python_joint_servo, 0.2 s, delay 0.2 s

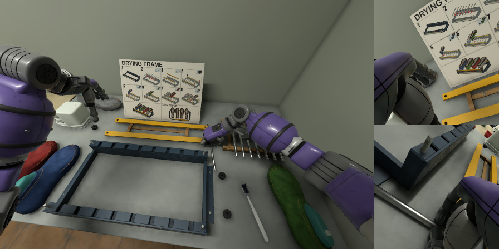R joints 57 39 -45 79 85 -68 -68, 481 -165 -2, 0 0 -100, 10 100 0, 0, tips 18 34 106, 19 55 108, 6 44 71, -10 40 63. L joints 62 37 -18 108 36 -96 25, 552 250 229, 0 0 -100, -100 0 0, 96, tips 15 12 123, 21 -106 124, 4 -106 125, -12 -107 122. Torso joints 466. Base. Head -7 49. Camera 147 -10 552, 66 -9 -75, -13 -99 0
right.servo_j([0.991, 0.674, -0.790, 1.371, 1.476, -1.184, -1.183])
right.gripper.move(0.000)
right.move_thumb(0.018, 0.034, 0.106)
right.move_index(0.019, 0.055, 0.108)
right.move_middle(0.006, 0.044, 0.071)
right.move_ring(-0.010, 0.040, 0.063)
left.servo_j([1.075, 0.644, -0.320, 1.883, 0.628, -1.680, 0.441])
left.gripper.move(0.096)
left.move_thumb(0.015, 0.012, 0.123)
left.move_index(0.021, -0.106, 0.124)
left.move_middle(0.004, -0.106, 0.125)
left.move_ring(-0.012, -0.107, 0.122)
torso.move(0.466)
base.move(0.000, 0.000, 0.000)
head.move(-0.130, 0.848)

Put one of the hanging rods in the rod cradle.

right.servo_j([0.963, 0.711, -0.774, 1.432, 1.453, -1.149, -1.084])
right.move_thumb(0.018, 0.038, 0.104)
right.move_index(0.020, 0.052, 0.106)
right.move_middle(0.006, 0.044, 0.067)
right.move_ring(-0.010, 0.040, 0.059)
